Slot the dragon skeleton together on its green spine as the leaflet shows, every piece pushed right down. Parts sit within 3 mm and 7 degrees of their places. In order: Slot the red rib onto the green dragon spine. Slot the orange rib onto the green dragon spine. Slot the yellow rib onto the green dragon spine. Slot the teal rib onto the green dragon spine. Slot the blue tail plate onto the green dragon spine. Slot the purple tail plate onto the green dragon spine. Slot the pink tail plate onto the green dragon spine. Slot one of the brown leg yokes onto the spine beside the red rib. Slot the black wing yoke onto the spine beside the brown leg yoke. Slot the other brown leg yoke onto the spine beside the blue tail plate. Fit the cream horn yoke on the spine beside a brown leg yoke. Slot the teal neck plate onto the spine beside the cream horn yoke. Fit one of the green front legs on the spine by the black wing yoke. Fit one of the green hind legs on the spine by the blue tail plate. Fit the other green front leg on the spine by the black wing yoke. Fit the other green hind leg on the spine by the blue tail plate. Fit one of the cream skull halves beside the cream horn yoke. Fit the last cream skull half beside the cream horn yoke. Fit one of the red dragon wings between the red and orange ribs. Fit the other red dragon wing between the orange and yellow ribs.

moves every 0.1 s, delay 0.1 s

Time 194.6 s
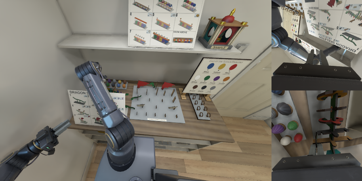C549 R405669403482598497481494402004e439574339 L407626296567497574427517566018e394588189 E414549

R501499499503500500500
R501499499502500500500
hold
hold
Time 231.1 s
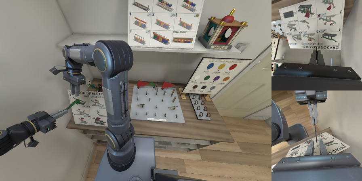C549 R409609330476588459410496544019e483537307 L400619309535550580409498541003e411561197 E414549

R515493500485506506500 L510501499513507489500
R515497499485506506500 L510501499514506489500
R514499497485506506500 L509501498513506489500
R513500496485506505500 L510501498513506489500
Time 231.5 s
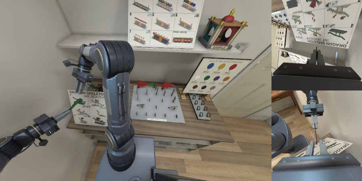C549 R416605330462573443416500554019e484536306 L404620310551524583414505551003e401574194 E414549

R513500496485506505500 L509501498513505489500e482538497
R511499496487505505500 L507501498512504490500
R509498496489504504500 L506501498511504492500
R508499496491503503500 L506501498509503493500
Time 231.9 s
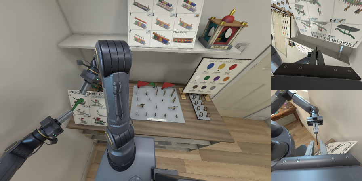C549 R421605329452555432421506561019e483537307 L407621309559500581420509559003e394589193 E414549

R505500496494502503500 L505500498506502495500
R502501494497501501500 L503499498504501497500
R499501494499500500500
L501500499501500499500
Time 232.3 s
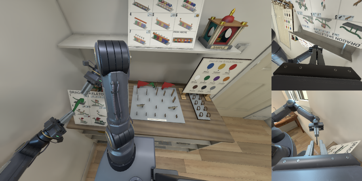C549 R423605328447547429423508563019e482537308 L409621309561488578422509563003e391597194 E414549

hold
hold
hold
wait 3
R496503492
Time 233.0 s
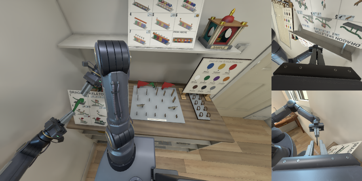C549 R422605327447547429423509563019e482537308 L409621309561486578423509563003e391598194 E414549

R491506486500499499500
R490507484
R490508485
R491509484
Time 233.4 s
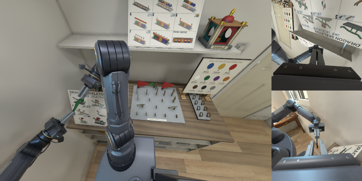C549 R419607324449547428422510562019e482537308 L409621309561486578423509563003e391598194 E414549

R491509484
R494505489
R497502494
hold
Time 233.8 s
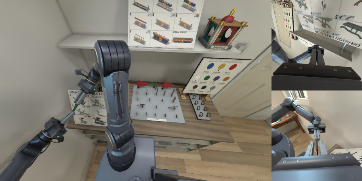C549 R415611317449547428422510562019e482537308 L409621309561486578423509563003e391598194 E414549

hold
R501499499501500500482
hold
R501499499500500501500
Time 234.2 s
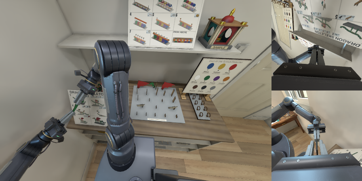C549 R414612317449548429422509562019e482537308 L409621309561486578423509563003e391598194 E414549

hold
hold
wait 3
L501499499501500500515
hold
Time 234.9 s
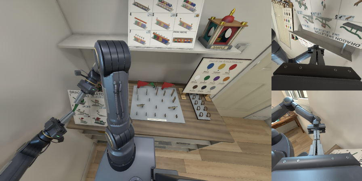C549 R414612317448547429422509562004e482537308 L409621309561486578423509563003e391598194 E414549

hold
hold
hold
hold
L499500494
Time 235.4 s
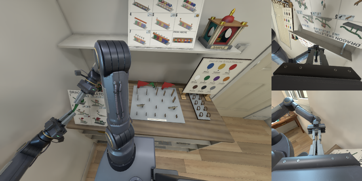C549 R414612317448547429422509562004e482537308 L409621309561486578423509563018e391598194 E414549

L493501487500501501500
L487502480
L483503477
R496499502501502499500 L484503476
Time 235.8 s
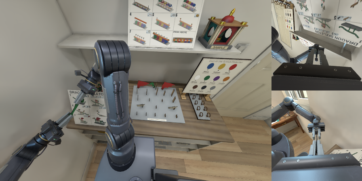C549 R414612317448547429422509562004e482537308 L406622304562486577423508563018e391598191 E414549

R488500509503505497500 L486503480
R477500518506508496500 L490502485
R467498526509510495500 L494501491
R461497531510512493500 L497500495
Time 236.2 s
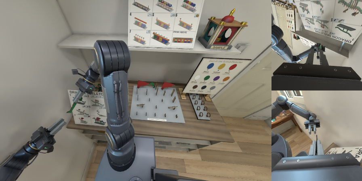C549 R409612321446552434427509568004e481538309 L399624296562486577423508563018e390598186 E414549

R459496532511513493500 L500499497
R460497532511513494500
R460496534510514495500
R463498535510514495500e484508514
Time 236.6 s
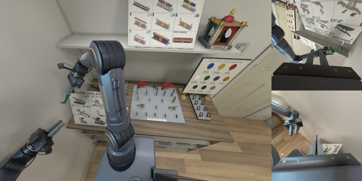C549 R391611335442567453441505580004e477539313 L398624295562486577423508563018e390598185 E414549

R467499536510513494500
R474503537509513492500
R484508536508513491500
R497514534507513490500
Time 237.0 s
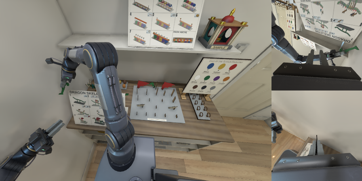C549 R377611351442577474457499590004e469543318 L399624295562486577423508563018e390598185 E414549

R509520530505513489500
R517527525503513488500
R521534522501513488500
R524539520500513489500
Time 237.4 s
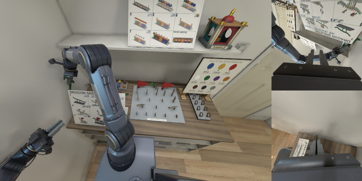C549 R379620365453588490475497597004e463545321 L399624295562486577423508563018e390598185 E414549

R525540518500513489500
R526540516500513489500
R526541516500514489500
R525540515500514490500
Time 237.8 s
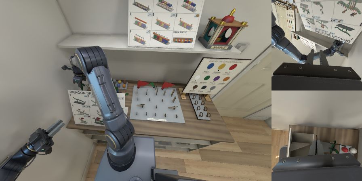C549 R389638373467594498495501600004e458549324 L399624295562486577423508563018e390598185 E414549

R523537513500512492500
R521532511500510493500
R517525509500509494500
R511518505501506496500
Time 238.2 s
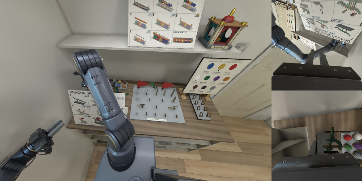C549 R399655380480598502513501599004e452554327 L399624295562486577423508563018e390598184 E414549

R505512501
R501506499
hold
hold
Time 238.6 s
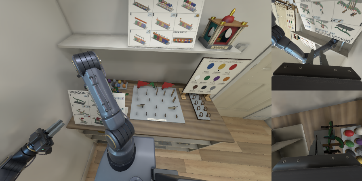C549 R402661381483599504519500598004e449556329 L399624295562486577423508563018e390598184 E414549

hold
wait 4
R500501499501500500500
R499503499503500500500
R499506499
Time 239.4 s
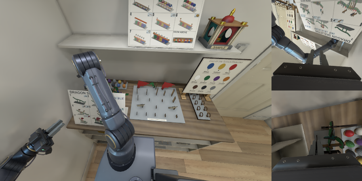C549 R401662381483598504519499598004e449556329 L399624295562486577423508563018e390598184 E414549

R500507499
R501506499
R501505499
R501505499502500499500
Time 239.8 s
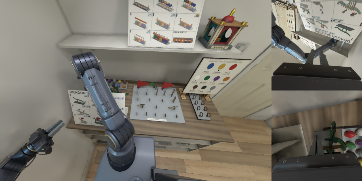C549 R401665381483598506519497598004e448557329 L399624295562486577423508563018e390598184 E414549

R501504500504500499500
R501504499
R501504499502500500500
R501503499500500500500
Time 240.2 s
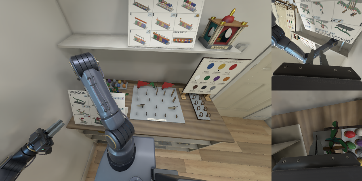C549 R401667381484598510519493598004e446558329 L399624295562486577423508563018e390598184 E414549

R500502499498500500500
R501501499497500501500
R501500499497500501500
hold
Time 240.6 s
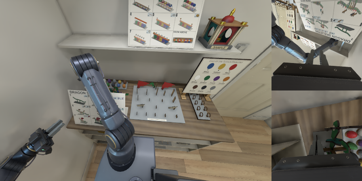C549 R401669381484598508519495598004e446559330 L399624295562486577423508563018e390598184 E414549

R501499499499500500500
R501499499499500500500
hold
hold
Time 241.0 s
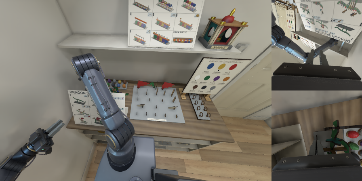C549 R401669381484599505519498598004e446559331 L399624295562486577423508563018e390598185 E414549

R501498499500500500510
R501498499500500500509
hold
hold
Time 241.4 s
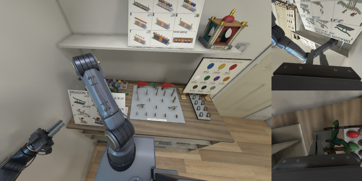C549 R401668381484599505519498598004e446559331 L399624295562486577423508563018e390598184 E414549

hold
hold
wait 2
R501486499e506495499
R501473499
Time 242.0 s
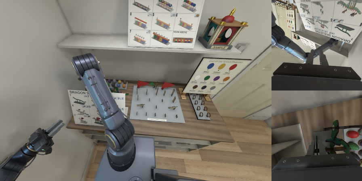C549 R401668381484599505519498598013e446559330 L399624295562486577423508563018e390598184 E414549

R504465500
R509465501
R523468504500500498500
R538473507500499497504
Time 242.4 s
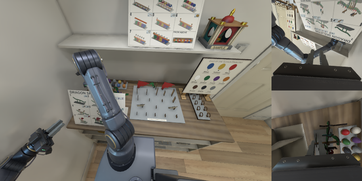C549 R403654382484599505519498598013e452553327 L399624295562486577423508563018e390598185 E414549

R549480509500498496500
R552486510500497495500
R554492511501496495500
R554495511501496495500
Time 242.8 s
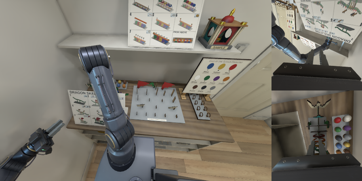C549 R421647386489599505516497599013e461548324 L399624295562486577423508563018e390598185 E414549

R555497510501496495500
R554499510501496495500
R554500511501496494500
R555501511501496494500
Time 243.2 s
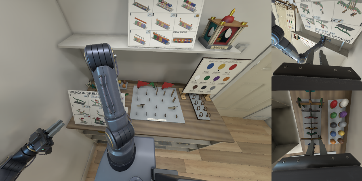C549 R444646390496600506509495599017e467546323 L398624295562486577423508563018e390598185 E414549

R554502510501496495500
R555502510501496495500
R555503511500496494500
R553504511500495494500
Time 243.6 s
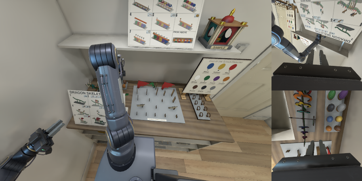C549 R471647396505600507502493600017e471546325 L398624295562486577423508563018e390598185 E414549

R553504511501495494500
R555504511501496495500e509509513
R553505511500496495500e510511515
R555505512500496494500
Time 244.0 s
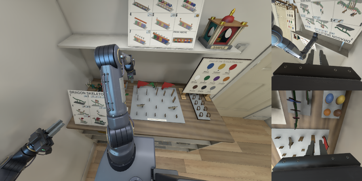C549 R495649401512599508494493600017e473549330 L398624295562486577423508563018e390598185 E414549

R553506512500496494500
R554507512500496494500
R552508512500496494500
R551509513500496494500
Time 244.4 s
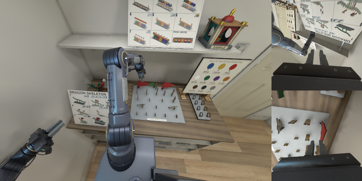C549 R518652406521598508487495599017e477556338 L398624295562486577423508563018e390598184 E414549

R548511513499496493500
R546512513499497493500
R537512512499498494500
R526511509499498496500
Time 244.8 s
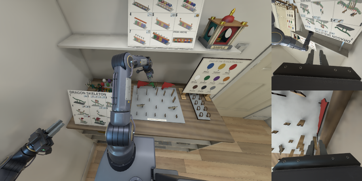C549 R536657411529596507482498598017e483566346 L398624295562486577423508563018e390598184 E414549

R513510505500499498500
R505508501
hold
hold
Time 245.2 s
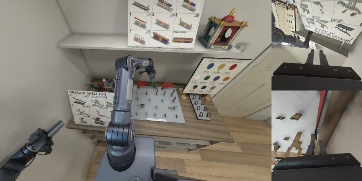C549 R543662414532594507481499598017e486572350 L398624295562486577423508563018e390598184 E414549

hold
R501500499
hold
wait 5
R500506498500500499500
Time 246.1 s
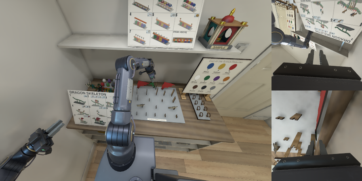C549 R543662414532594507481499598017e486572350 L398624295562486577423508563018e390598184 E414549

R499513497501501499500
R500517498
R501515499
R501510499
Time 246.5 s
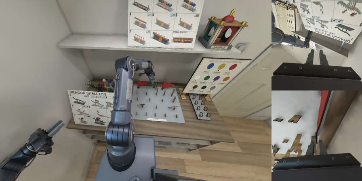C549 R543667414533594508482499598017e486574352 L398624295562486577423508563018e390598184 E414549

R500506499
R501502499
R501500499
hold
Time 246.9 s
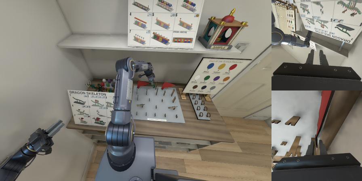C549 R543670414533594508482498598017e486576353 L398624295562486577423508563018e390598184 E414549

R501499499500500500484
hold
hold
hold
hold
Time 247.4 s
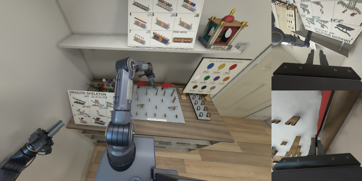C549 R543671414533594508482499598006e486576353 L398624295562486577423508563018e390598184 E414549

hold
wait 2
R506493501
R510486503501500499500
R501478503505502496500
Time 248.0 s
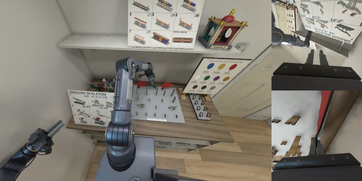C549 R543670414533594507482499598003e486576352 L398624295562486577423508563018e390598184 E414549

R487472499508505493500
R475469490508506491500
R470470480505507491500
R468475470500506492500e467474476
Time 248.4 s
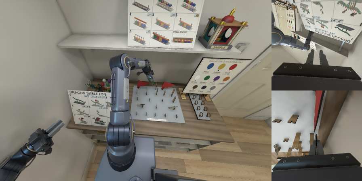C549 R539659414542590514487491599003e478568347 L398624295562486577423508563018e390598184 E414549

R469483463495506494500e474479477
R468488459492506496500
R465492460490505499500
R462496462488504503500
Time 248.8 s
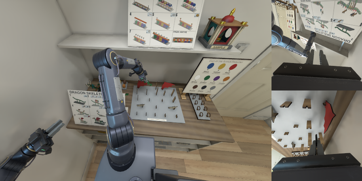C549 R526651401551586508494494600003e465557337 L398624295562486577423508563018e390598184 E414549

R459499465488505506500
R456502468489505509500
R452504471490505511500
R450504475493505512500
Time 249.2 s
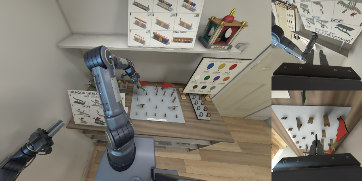C549 R506650384544589489501512599003e463552330 L398624295562486577423508563018e390598184 E414549

R448505479497505512500
R448505484502506512500
R447506487506507512500
R447506490508507512500
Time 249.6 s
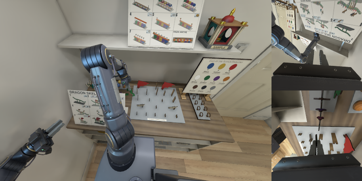C549 R487652376530594482505517598003e463548325 L398624295562486577423508563018e390598184 E414549

R448506492509506512500
R451507493509506511500
R456507494508506510500
R462506496506504508500
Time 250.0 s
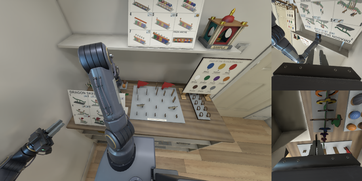C549 R463655373512599492513507599003e465544319 L398624295562486577423508563018e390598185 E414549

R473506498504502506500
R485507499503501504500
R496507499
R501504499
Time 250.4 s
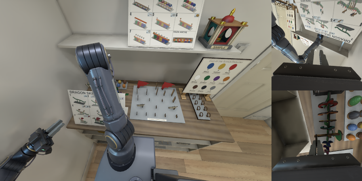C549 R448659372501600500518500598003e463544319 L398624295562486577423508563018e390598185 E414549

hold
hold
hold
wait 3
R500501499502501499500
